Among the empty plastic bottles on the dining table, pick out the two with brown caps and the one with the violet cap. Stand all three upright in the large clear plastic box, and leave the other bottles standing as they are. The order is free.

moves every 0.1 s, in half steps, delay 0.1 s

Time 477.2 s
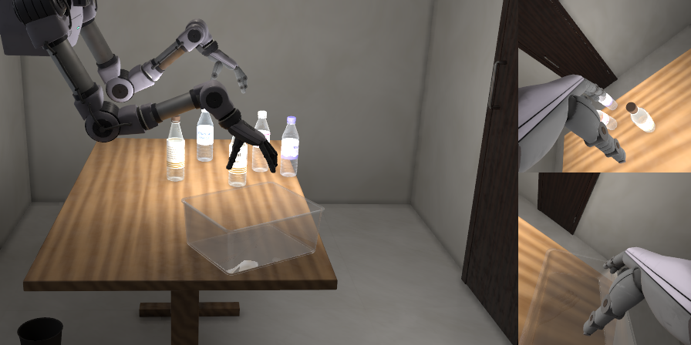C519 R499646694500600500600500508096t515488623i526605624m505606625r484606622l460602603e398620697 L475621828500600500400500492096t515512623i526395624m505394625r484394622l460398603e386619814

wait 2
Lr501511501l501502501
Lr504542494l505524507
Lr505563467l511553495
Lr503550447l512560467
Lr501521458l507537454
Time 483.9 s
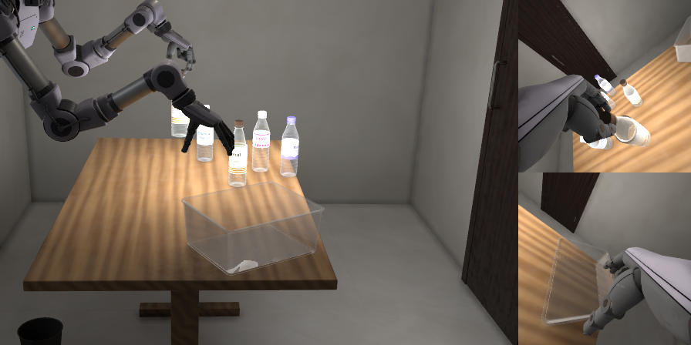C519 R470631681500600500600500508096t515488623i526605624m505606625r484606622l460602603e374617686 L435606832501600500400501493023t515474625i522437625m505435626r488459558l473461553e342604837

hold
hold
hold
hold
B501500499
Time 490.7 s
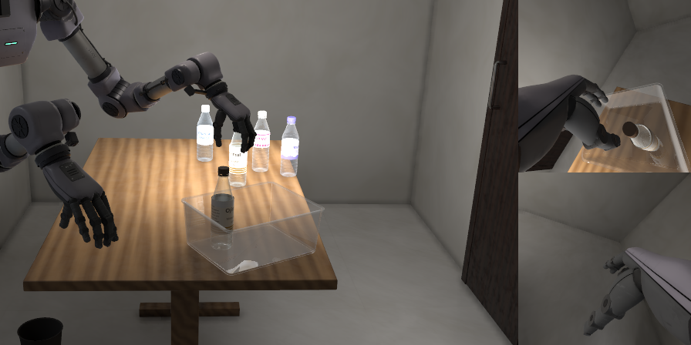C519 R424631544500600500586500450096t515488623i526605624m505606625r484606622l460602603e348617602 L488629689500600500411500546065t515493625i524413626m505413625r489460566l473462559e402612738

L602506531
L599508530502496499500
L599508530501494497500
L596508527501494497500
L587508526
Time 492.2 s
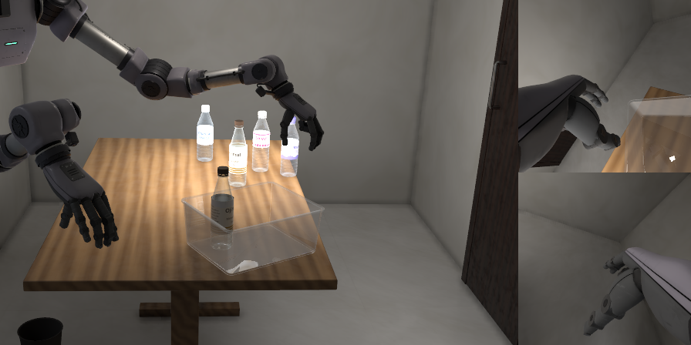C519 R424631544500600500587500450096t515488623i526605624m505606625r484606622l460602603e348617603 L532631703500600500408500539065t515493625i524413626m505413625r489460566l473462559e430593719

B504537528
B504547536
B505555542
B505560546
B505563548
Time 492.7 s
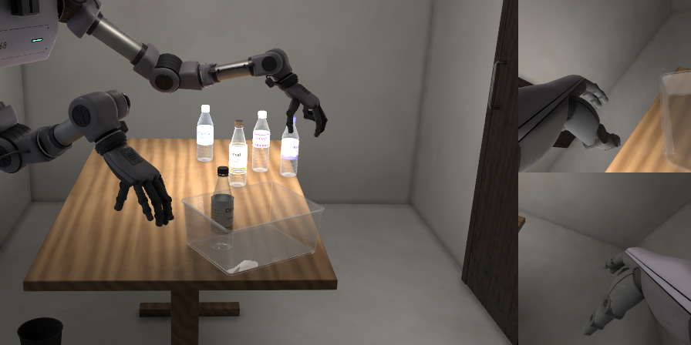C519 R449631574500600500592500460096t515488623i526605624m505606625r484606622l460602603e367617624 L539631744500600500404500528065t515493625i524413626m505413625r489460566l473462559e436593748

B505564549
B506564549
B505563548
B505558545
B505553541
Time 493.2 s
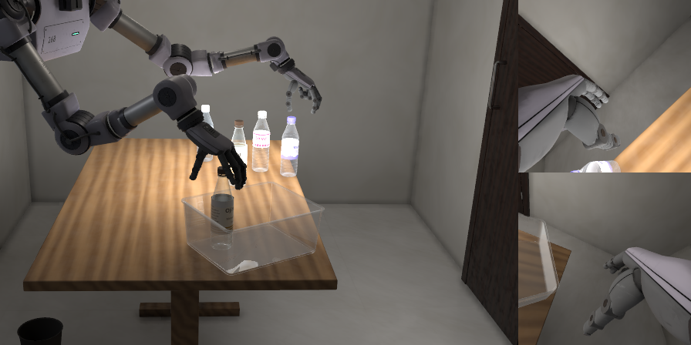C519 R483631628500600500597500478096t515488623i526605624m505606625r484606622l460602603e393617662 L539631812500600500401500510065t515493625i524413626m505413625r489460566l473462559e437593797

B504544534
B503534526
B503525519
B502514511
hold
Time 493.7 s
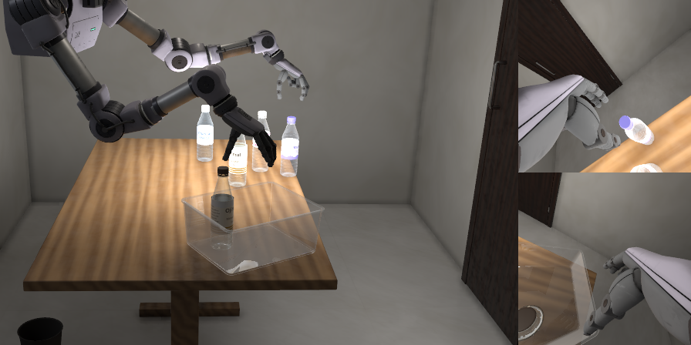C519 R498631667500600500599500489096t515488623i526605624m505606625r484606622l460602603e405617689 L532631855500600500400500498065t515493625i524413626m505413625r489460566l473462559e433593828

hold
hold
hold
hold
hold
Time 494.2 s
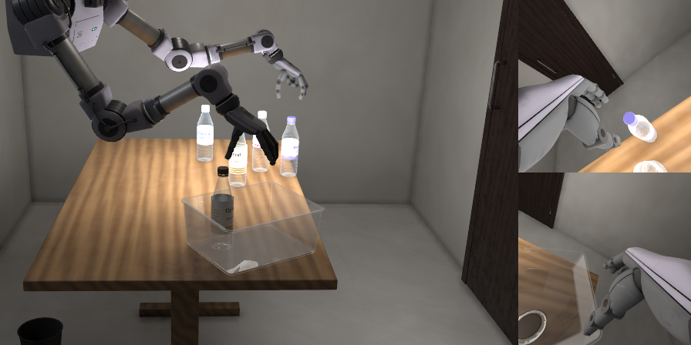C519 R499631668500600500600500490096t515488623i526605624m505606625r484606622l460602603e405617690 L532631857500600500400500497065t515493625i524413626m505413625r489460566l473462559e432593829

L503520486t500499500i500501500m500501500
L505540472t500496500i500504500m500505500
L504560468t500496500i500505500
L504568472t500496500i500505500m500505500
L502560484t500496500i500505500m500505500
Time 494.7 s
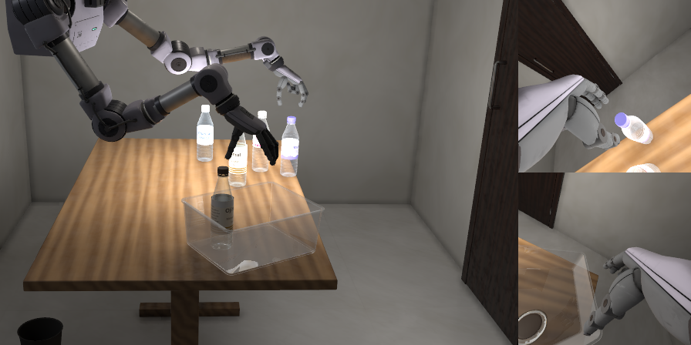C519 R499631668500600500600500490096t515488623i526605624m505606625r484606622l460602603e405617690 L532641852500600500400500497057t515490625i524417626m505418625r489460566l473462559e433597824

L501546491t500496500i500505500m500505500
L502524499t500496500i500505500m500505500
Lt500496500i500505500m500505500
Lt500496500i500505500m500505500
Lt500496500i499505500m500505500
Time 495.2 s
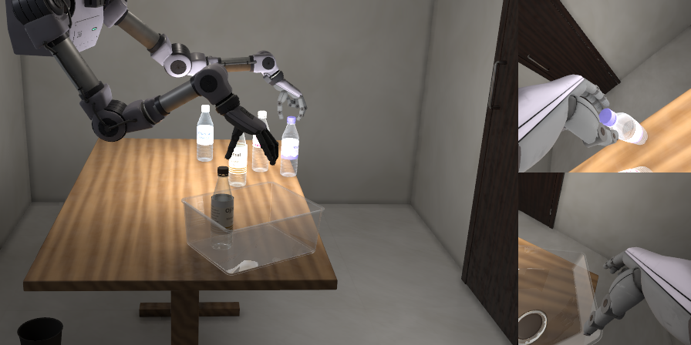C519 R499631668500600500600500490096t515488623i526605624m505606625r484606622l460602603e405617690 L533649850500600500400500497045t515485625i523424626m505424625r489460566l473462559e433597822

Lt500495500i499505500m500505500
Lt500495500i499506500m500505500
Lt500495500i499506500m500505500
Lt500495500i499506500m500505500
Lt500495500i499506500m500505500
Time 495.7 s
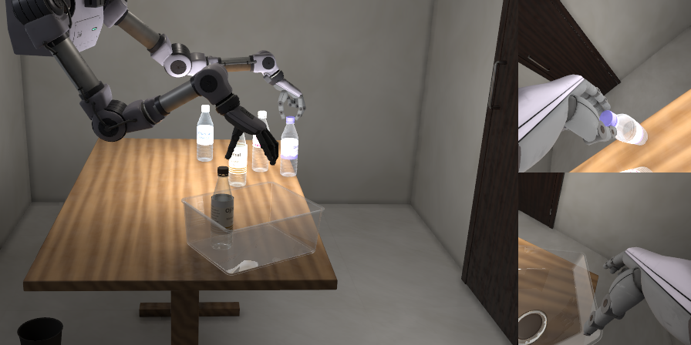C519 R499631668500600500600500490096t515488623i526605624m505606625r484606622l460602603e405617690 L533649850500600500400500497029t515477625i522434626m505433625r489460566l473462559e433597822

Lt500499500i499506500m500505500
L499496498t500496499i500502499m500502499
L498474496500504500500t501490497i500503498m500502498r500500499l500500499
L501448491500510500500t501485496i500504498m500503498r500500497l500500497
L505430470498516501500m500505498
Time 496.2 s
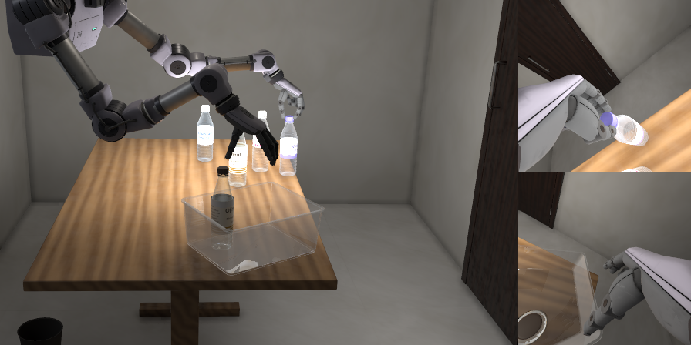C519 R499631668500600500600500490096t515488623i526605624m505606625r484606622l460602603e405617690 L533647850500600500400500499025t515476625i522437625m505435625r489460565l473462559e433598823

L506428441498520501500t501489498i500506499m500506498r500500497l500500498
L506440417500522500500r500500497l500500498
L507454404500522500500l500500498
L507462397498522501500r500500497l500500498
L509462397499522503500
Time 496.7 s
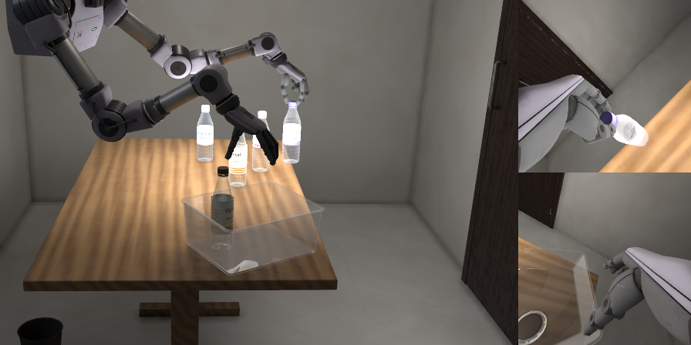C519 R499631668500600500600500490096t515488623i526605624m505606625r484606622l460602603e405617690 L534630833501600500401500516024t515475624i522437626m505435625r489460560l473462555e434598819

L509464397501520502500r500499497l500499498
L509464397500522500500
L507464399498522501500
L508464401498522501500r500499499l500499498
L509462398498520501500
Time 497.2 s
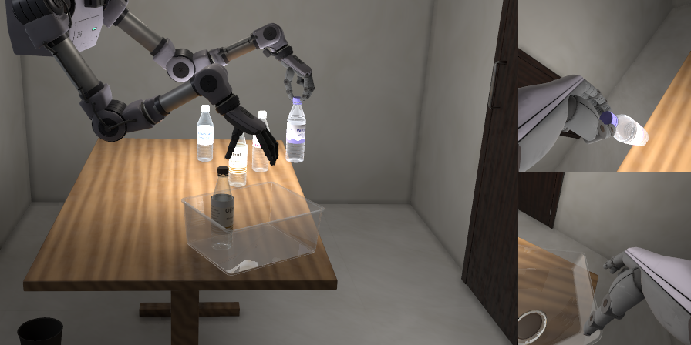C519 R499631668500600500600500490096t515488623i526605624m505606625r484606622l460602603e405617690 L536620805500600500407500536024t515475624i522437626m505435625r488459557l473461553e439598803

L507464397500520500500
L507464404500520500500
L507468414498518501500
L505474430498516501500
L504482448500510500500
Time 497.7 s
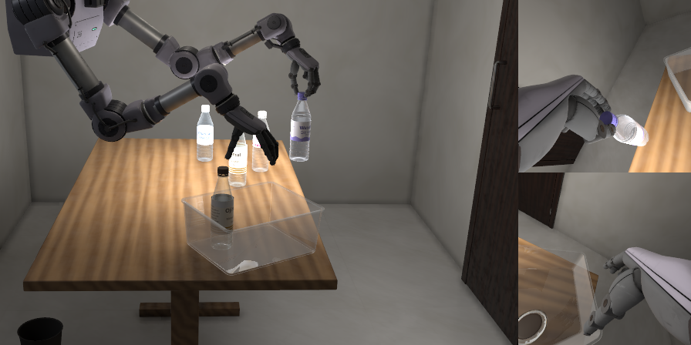C519 R499631668500600500600500490096t515488623i526605624m505606625r484606622l460602603e405617690 L538610779500600500415500553024t515475624i522437626m505435625r488458556l472461551e445592787

L503492475500506500500
L501498491500502500500
hold
hold
hold
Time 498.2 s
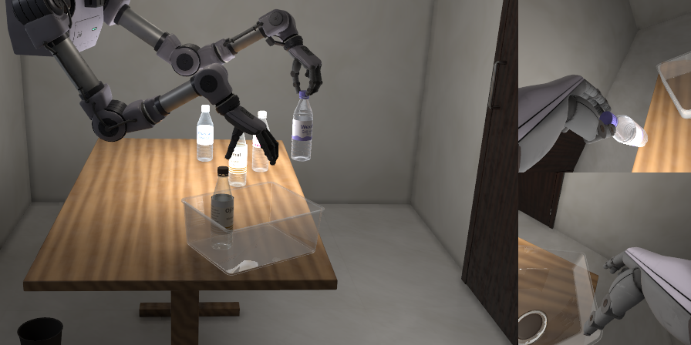C519 R499631668500600500600500490096t515488623i526605624m505606625r484606622l460602603e405617690 L539608772500600500418500557024t515475624i522437626m505435625r488458556l472461551e446590782

hold
hold
hold
hold
B499497499
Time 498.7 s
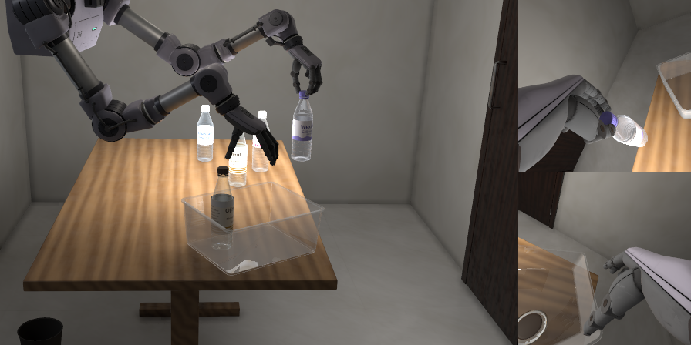C519 R499631668500600500600500490096t515488623i526605624m505606625r484606622l460602603e405617690 L539608772500600500418500557024t515475624i522437626m505435625r488458556l472461551e446590783

B496489496
L499500498 B493478492
B489467488
B485457485
B483450483
